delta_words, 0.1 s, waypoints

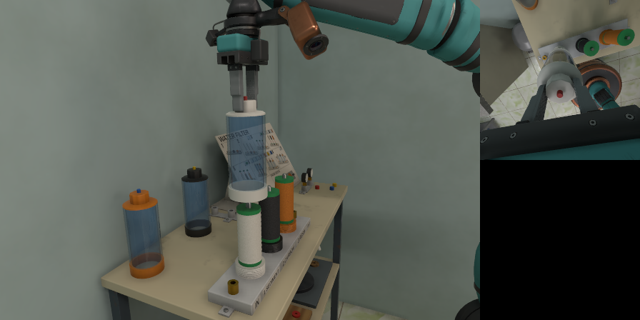R 9 30 608, 0 100 0, 52 0 85, 43. Camera 421, -1 23 97, 100 3 0

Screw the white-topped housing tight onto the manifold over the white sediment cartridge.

R down 27 near 1 tipaway 0 close 10
